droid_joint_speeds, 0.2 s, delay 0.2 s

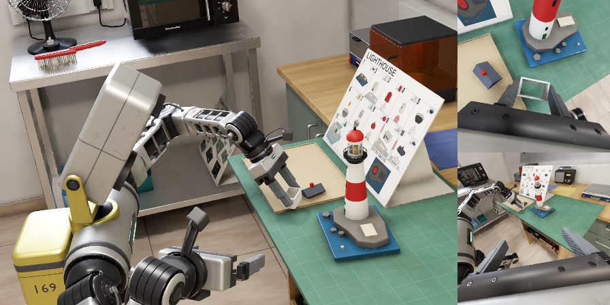R joints 29 75 33 115 -48 89 -15, 304 -285 278, 43 80 -42, 89 -46 5, 110. L joints 99 69 -84 119 -94 70 26, 468 230 66, 50 -25 -83, -46 -89 0, 53. Torso joints 223. Base. Camera 334 -1180 927, 0 89 -46, 99 -5 -10

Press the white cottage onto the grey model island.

[0.00, 0.00, 0.00, 0.00, 0.00, 0.00, 0.00, 0.00, 0.03, -0.93, -0.08, -0.51, -0.44, 0.34, 1.00, 0.60, 0.000, 0.000, 0.000, 0.00]
